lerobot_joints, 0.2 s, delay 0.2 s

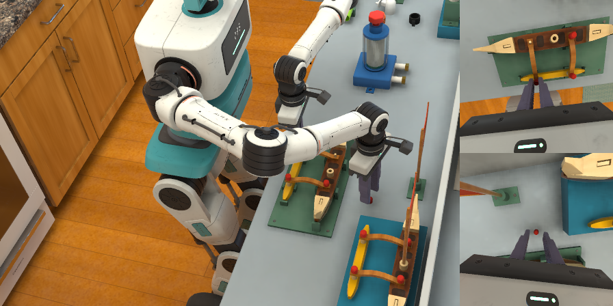R joints 96 31 -112 89 -84 71 -106, 501 -160 38, 0 0 -100, -31 -95 0, 36. L joints 89 1 -96 108 -93 84 -75, 296 -64 74, 1 0 -100, -3 -100 0, 13. Torso joints 365. Base. Camera 661 -1246 1368, -30 62 -72, 95 30 -14
{"right_j1.pos": 96.1, "right_j2.pos": 30.8, "right_j3.pos": -112.2, "right_j4.pos": 88.8, "right_j5.pos": -84.2, "right_j6.pos": 71.3, "right_j7.pos": -106.0, "right_grip.pos": 28, "left_j1.pos": 89.0, "left_j2.pos": 1.3, "left_j3.pos": -96.1, "left_j4.pos": 107.8, "left_j5.pos": -93.4, "left_j6.pos": 84.5, "left_j7.pos": -74.8, "left_grip.pos": 10, "t1.pos": 365.2, "forward.pos": 0.0, "left.pos": 0.0, "turn_left.pos": 0.0}

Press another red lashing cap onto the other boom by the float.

{"right_j1.pos": 96.1, "right_j2.pos": 30.8, "right_j3.pos": -112.2, "right_j4.pos": 88.8, "right_j5.pos": -84.2, "right_j6.pos": 71.3, "right_j7.pos": -106.0, "right_grip.pos": 28, "left_j1.pos": 88.8, "left_j2.pos": 1.3, "left_j3.pos": -96.3, "left_j4.pos": 107.7, "left_j5.pos": -93.6, "left_j6.pos": 84.3, "left_j7.pos": -74.9, "left_grip.pos": 0, "t1.pos": 365.2, "forward.pos": 0.0, "left.pos": 0.0, "turn_left.pos": 0.0}
